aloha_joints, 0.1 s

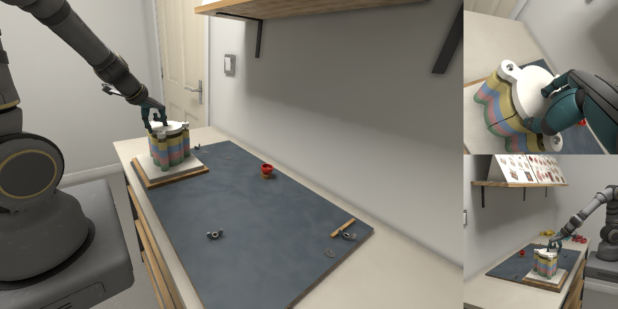R joints -35 -1 17 127 -47 30 72, 344 282 172, 3 0 -100, 96 29 3, 23, tips 12 18 104, 13 68 105, 6 38 52. Torso joints 570. Base. Camera 169 -379 409, 53 72 -45, 82 -57 5
[-0.619, -0.023, 0.295, 2.222, -0.816, 0.517, 1.260, 0.28, 0.012, 0.018, 0.104, 0.013, 0.068, 0.105, 0.006, 0.038, 0.052, 0.570, 0.000, 0.000, 0.000]

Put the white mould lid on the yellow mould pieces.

[-0.617, 0.002, 0.299, 2.241, -0.893, 0.492, 1.342, 0.09, 0.015, 0.040, 0.098, 0.015, 0.045, 0.100, 0.006, 0.038, 0.053, 0.570, 0.000, 0.000, 0.000]
